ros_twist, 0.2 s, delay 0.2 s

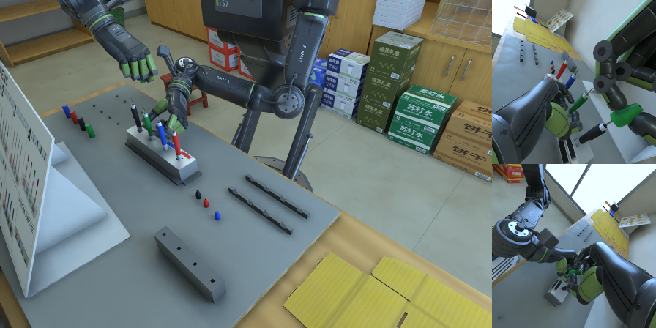R 451 -50 995, -2 0 -100, -5 100 0, 1, tips 18 34 106, 20 56 108, 6 45 63, -10 43 56, -22 42 51. L 508 -3 897, 88 -27 -39, -29 -96 0, 8, tips 18 -31 106, 18 -64 108, 6 -43 74, -10 -40 66, -22 -39 60. Base. Camera 917 565 1361, -62 -42 -66, -54 84 -3

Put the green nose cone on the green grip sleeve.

right_twist: {linear: {x: 0.092, y: 0.090, z: 0.000}, angular: {x: 0.02, y: -0.03, z: 1.25}}
right_gripper: {position: 0.000}
right_thumb: {thumb_x: 0.000, thumb_y: 0.000, thumb_z: 0.000}
right_index: {index_x: 0.000, index_y: 0.000, index_z: 0.000}
right_middle: {middle_x: 0.000, middle_y: 0.000, middle_z: 0.000}
right_ring: {ring_x: 0.000, ring_y: 0.000, ring_z: 0.000}
right_little: {little_x: 0.000, little_y: 0.000, little_z: 0.000}
left_twist: {linear: {x: 0.000, y: 0.002, z: 0.000}, angular: {x: 0.00, y: 0.00, z: 0.00}}
left_gripper: {position: 0.008}
left_thumb: {thumb_x: 0.000, thumb_y: 0.000, thumb_z: 0.000}
left_index: {index_x: 0.000, index_y: 0.000, index_z: 0.000}
left_middle: {middle_x: 0.000, middle_y: 0.000, middle_z: 0.000}
left_ring: {ring_x: 0.000, ring_y: 0.000, ring_z: 0.000}
left_little: {little_x: 0.000, little_y: 0.000, little_z: 0.000}
cmd_vel: {linear: {x: 0.000, y: 0.000}, angular: {z: 0.00}}
